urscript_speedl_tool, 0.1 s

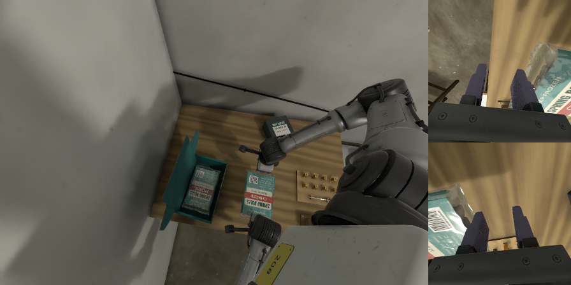R 206 786 244, 1 100 1, 21 -2 98, 38. L 150 788 -13, -1 100 -1, 22 1 98, 39. Base. Head -49 66. Camera 917, 0 91 41, 100 0 0

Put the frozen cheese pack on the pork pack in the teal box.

speedl(in_tool([0.203, -0.011, 0.000, 0.07, -0.03, 0.08]), a=5) # right
rq_move(147) # right
speedl(in_tool([0.224, -0.005, -0.008, -0.02, -0.07, 0.12]), a=5) # left
rq_move(145) # left
set_base([0.000, 0.000, 0.00])
set_head([0.00, 0.00])
